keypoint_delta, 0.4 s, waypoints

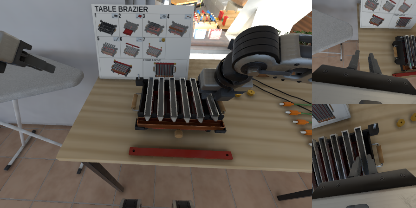R 169 301 299, 2 91 41, 100 0 -4, 20. L -294 198 302, 17 82 55, 96 0 -29, 28. Base. Head 1 49. Camera 408, 0 75 66, 100 0 0

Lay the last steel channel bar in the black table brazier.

R500508493519493511480493513 L500500500 B500500500 E500500
